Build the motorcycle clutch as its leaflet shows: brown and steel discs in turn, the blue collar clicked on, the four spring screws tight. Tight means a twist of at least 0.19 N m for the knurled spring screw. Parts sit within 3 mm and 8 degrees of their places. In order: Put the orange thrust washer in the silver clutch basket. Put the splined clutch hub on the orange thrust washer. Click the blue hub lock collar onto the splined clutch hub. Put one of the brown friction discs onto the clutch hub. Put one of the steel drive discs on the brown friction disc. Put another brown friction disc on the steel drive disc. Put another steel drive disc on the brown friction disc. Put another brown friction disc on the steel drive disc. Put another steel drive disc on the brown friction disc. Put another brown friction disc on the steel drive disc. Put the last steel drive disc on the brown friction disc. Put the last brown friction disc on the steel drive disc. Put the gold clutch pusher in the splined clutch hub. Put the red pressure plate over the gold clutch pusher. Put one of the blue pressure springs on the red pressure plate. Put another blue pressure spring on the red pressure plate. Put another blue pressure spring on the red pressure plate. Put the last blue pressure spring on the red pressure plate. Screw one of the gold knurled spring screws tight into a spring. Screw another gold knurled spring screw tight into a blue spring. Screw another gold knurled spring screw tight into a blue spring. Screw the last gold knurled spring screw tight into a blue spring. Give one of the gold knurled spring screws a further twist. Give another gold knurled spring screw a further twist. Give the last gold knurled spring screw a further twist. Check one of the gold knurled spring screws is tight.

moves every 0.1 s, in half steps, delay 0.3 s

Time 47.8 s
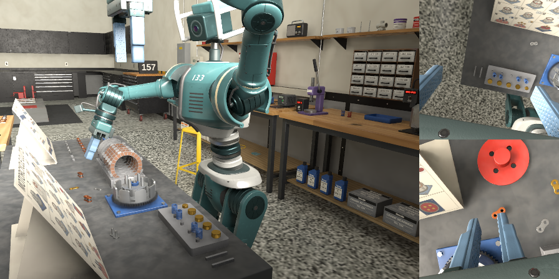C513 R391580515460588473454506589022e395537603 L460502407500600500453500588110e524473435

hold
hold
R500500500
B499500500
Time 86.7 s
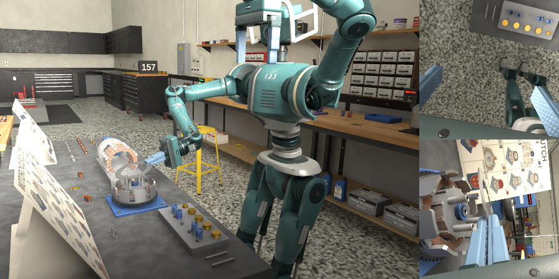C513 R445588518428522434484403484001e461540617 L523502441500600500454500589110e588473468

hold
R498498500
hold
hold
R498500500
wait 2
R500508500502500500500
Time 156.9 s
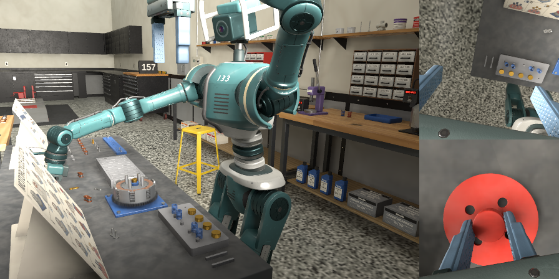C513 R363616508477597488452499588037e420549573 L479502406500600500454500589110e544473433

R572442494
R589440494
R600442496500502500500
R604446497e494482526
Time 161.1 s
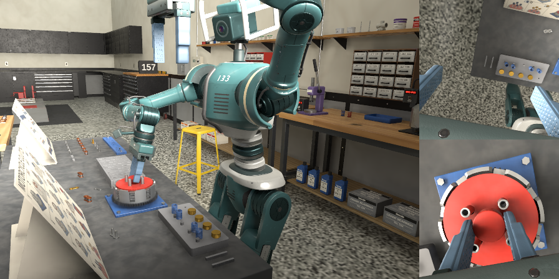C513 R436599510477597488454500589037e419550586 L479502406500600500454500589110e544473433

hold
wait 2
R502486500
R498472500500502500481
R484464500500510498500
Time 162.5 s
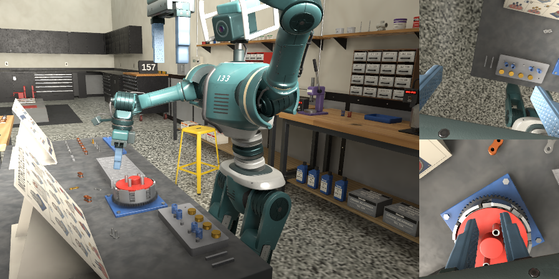C513 R419587511487599498489501599028e417545586 L479502406500600500454500589110e544473433

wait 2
R500500500
B499501500
B497504500
B494509500
B490514500
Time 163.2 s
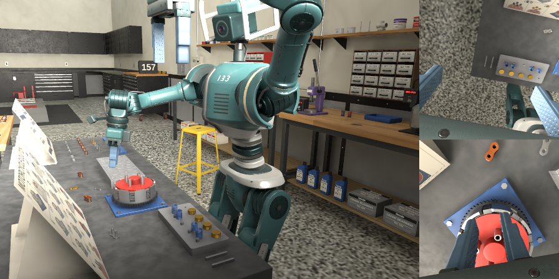C513 R419587511487599497490501599028e417545586 L479502406500600500454500589110e544473433

B487518500
B485522500
B482526500
B479530500
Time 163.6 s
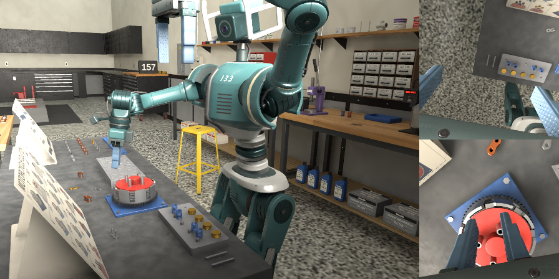C513 R423587509487599497490502599028e423545583 L483502403500600500454500589110e549473430

B477532500
B476534500
B475536500
B475538500
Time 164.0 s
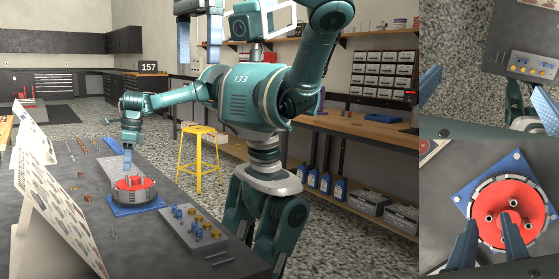C513 R438587501487599497490501599028e436545576 L498502396500600500454500589110e563473423

B474538500
B473538500
B474537500
B475536500
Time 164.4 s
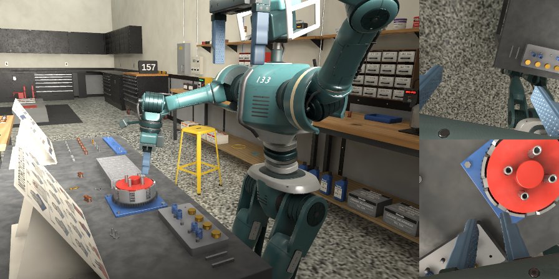C513 R455587492487599497490501599028e453545567 L515502386500600500454500589110e580473414

B476535500
B477532500
B479530500
B482526500
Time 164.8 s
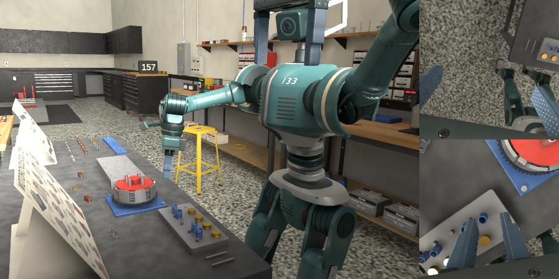C513 R469587484487599497490501599028e470545558 L530502378500600500454500589110e596473405

B485522500
B488518500
B491514500
B493509500
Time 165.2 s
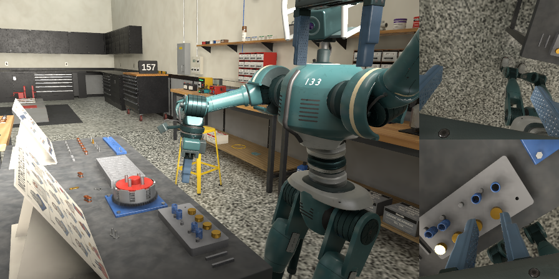C513 R483587477487599497490501599028e482545551 L543502371500600500454500589110e609473398

B496504500
hold
hold
hold
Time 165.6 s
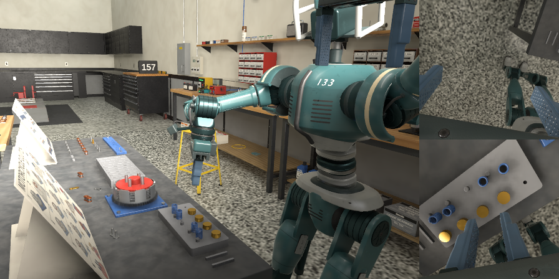C513 R489587474487599497490501599028e487545549 L549502368500600500454500589110e613473396

hold
hold
hold
hold
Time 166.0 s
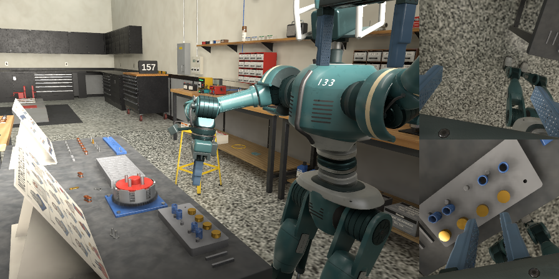C513 R488587474487599497490501599028e487545549 L548502368500600500454500589110e613473396

R489510505500506498500
R475522510499514494500
R456538516499530488500
R443548521498542484500
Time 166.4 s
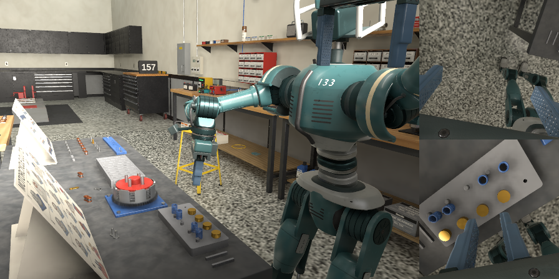C513 R488588474487599497491502600028e487545549 L549502368500600500454500589110e613473396

R440554524500546484500
R446550522501540487500
R464538514501526494500
R483526506500510498500
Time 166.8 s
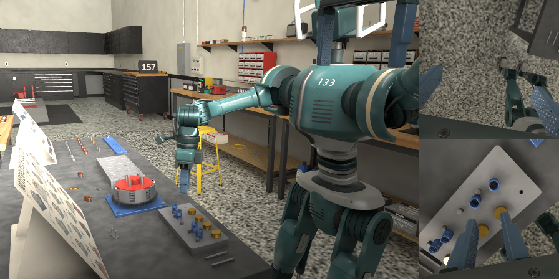C513 R477597478497600499518501598028e488550553 L548502368500600500454500589110e613473396

R494514501500502500500
hold
R500500500500500500500
hold
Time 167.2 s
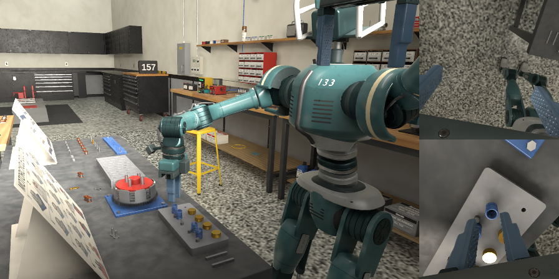C513 R472603480500600500530500595028e489552553 L549502368500600500454500589110e613473396

R500502500
R503510503
R503520505
R501524504
R500524502
R500516500
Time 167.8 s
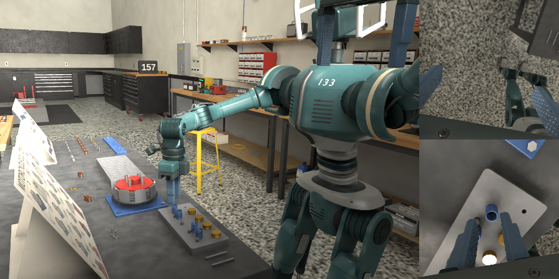C513 R472605481501600500530500595028e489553554 L549502368500600500454500589110e613473396

hold
hold
R502500500500500500472
hold
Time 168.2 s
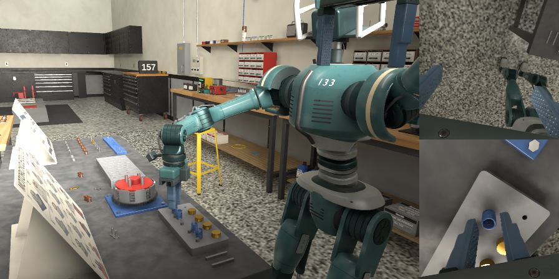C513 R472609481500600500530500595028e490555554 L549502368500600500454500589110e613473396

hold
hold
hold
hold
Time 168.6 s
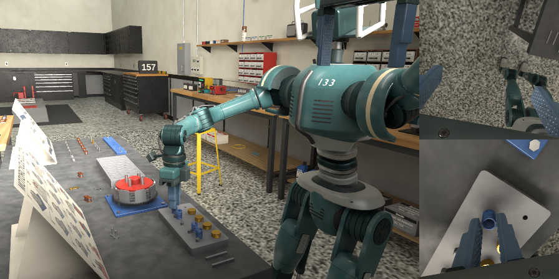C513 R472609481500600500530500595017e490555554 L549502368500600500454500589110e613473396

hold
hold
R498500500
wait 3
R500488500
R496474501
R478466513500506500500
R459462528500516500500
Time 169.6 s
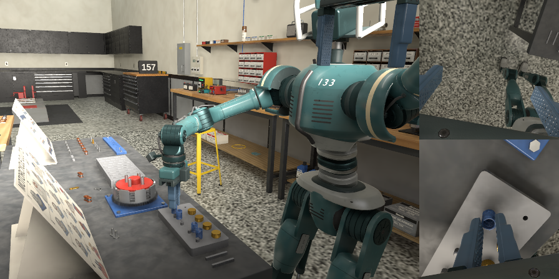C513 R472608481500600500530500595017e490554554 L549502368500600500454500589110e613473396

R437458539500524500500e491470523
R423456548500530500500e491468523
R415456550500536500500e491468516
R411456551500538500500
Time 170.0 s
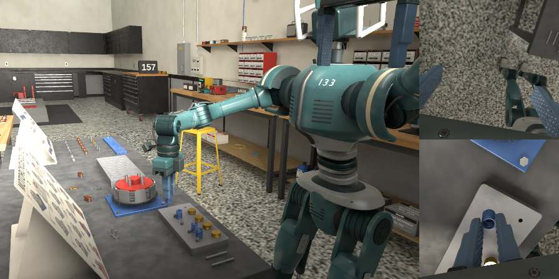C513 R464600486500600500539500592017e488550557 L549502368500600500454500589110e613473396

R413458550500536500500
R416462547500534502500
R427472541500528502500
R441482532500520502500
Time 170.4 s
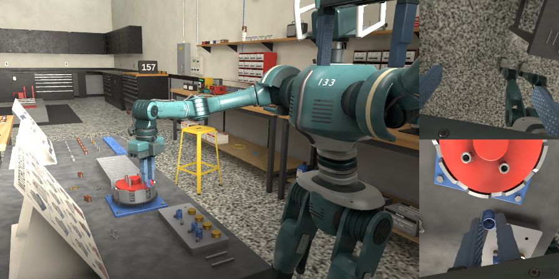C513 R446591497501600499562500578017e486544560 L549502368500600500454500589110e613473396

R467500518
R489516505
R498516500502500500500
hold
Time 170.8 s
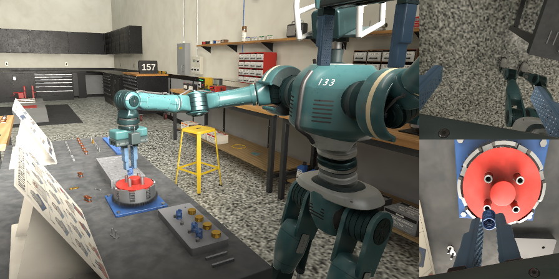C513 R433587504500600499573500568017e486540558 L549502368500600500454500589110e613473396

R500500500500500500500
hold
hold
R502502498
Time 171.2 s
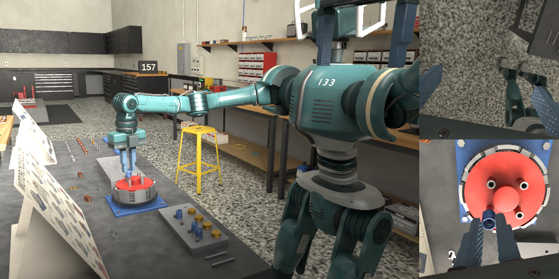C513 R433589504500600500573500568017e486541557 L549502368500600500454500589110e613473396

R503506497
R503510497
R502514500
R500522498
R500528498
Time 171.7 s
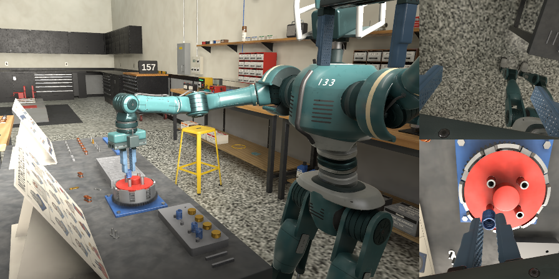C513 R434590504500600500573500568017e486541557 L549502368500600500454500589110e613473396

R500524500
R500518502
R500510500
hold
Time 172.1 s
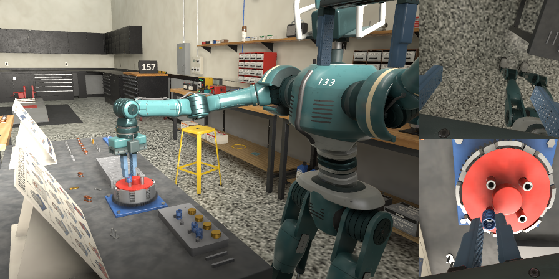C513 R434595503500600500573500568017e486544557 L549502368500600500454500589110e613473396

hold
hold
R500500500500500500515
R500500500500500500507
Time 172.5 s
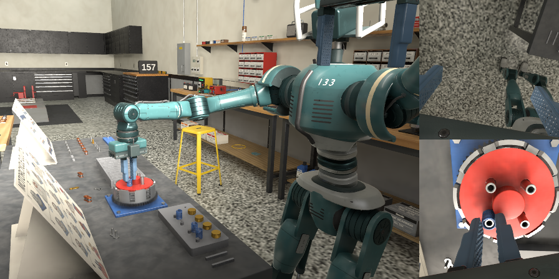C513 R434596503500600500573500568017e486544557 L549502368500600500454500589110e613473396

hold
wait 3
R500488500
R503476497500498500500
R526480480500488500500
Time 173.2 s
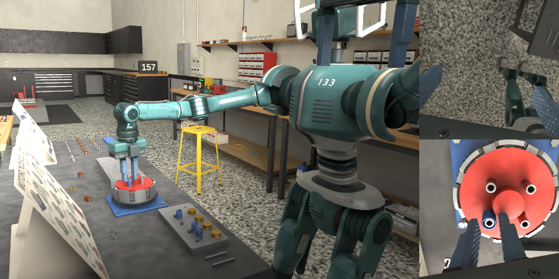C513 R434596503500600500573500568024e486544557 L549502368500600500454500589110e613473396

R553494462500476500504e499500504
R574508445500464500500
R584514436500456500500
R590520433500450500500
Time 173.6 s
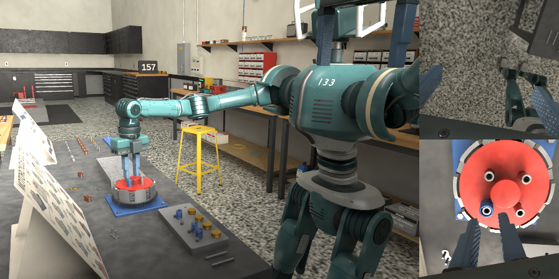C513 R441593498500600500565500576028e486544557 L549502368500600500454500589110e613473396

R590520433500446500500
R590520433500448500500
R586520436500452500500
R580520443502460498500e506508462
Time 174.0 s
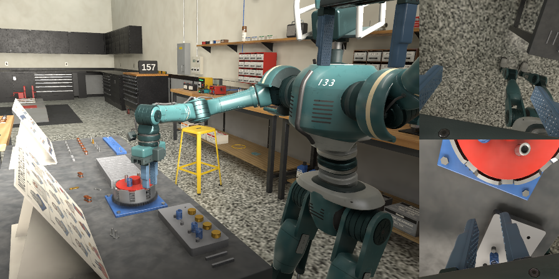C513 R457597485500600500537500593028e487547554 L549502368500600500454500589110e613473396

R565518453502468498500
R541516470500482500500
R518520488500492500500
hold
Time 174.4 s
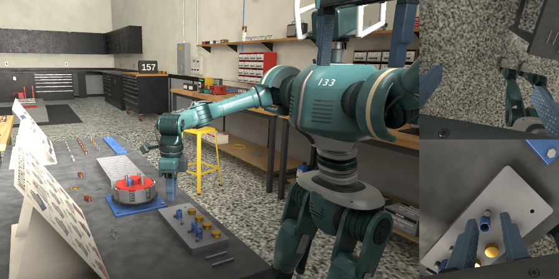C513 R474601473500600501507499600028e489550546 L549502368500600500454500589110e613473396

R500504500
hold
hold
R500510500
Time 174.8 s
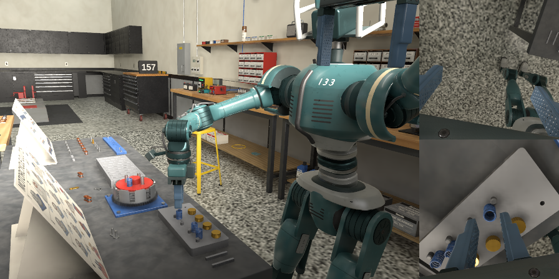C513 R476603471500600501504499600028e489551545 L549502368500600500454500589110e613473396

R500522502
R500528502
R498524500
R500514500
R500506500498500500500
hold
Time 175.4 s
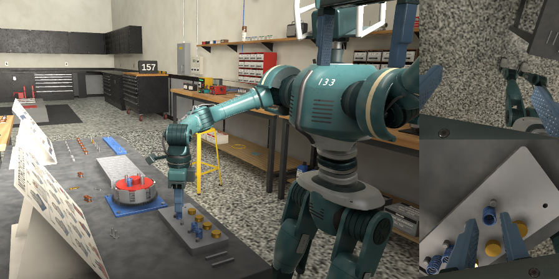C513 R476608472500600501504499600028e490553545 L549502368500600500454500589110e613473396

R500500500500500500472
hold
hold
hold
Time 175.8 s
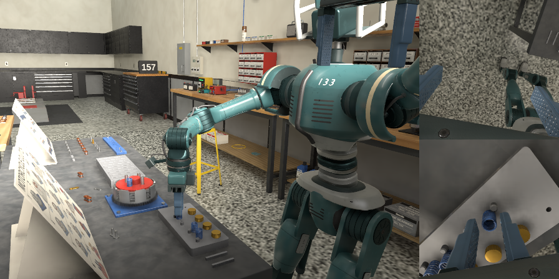C513 R476609472500600500504500600025e490554546 L549502369500600500454500589110e613473396

hold
hold
R500486500
R497472503500502500500
R480462521500508500500
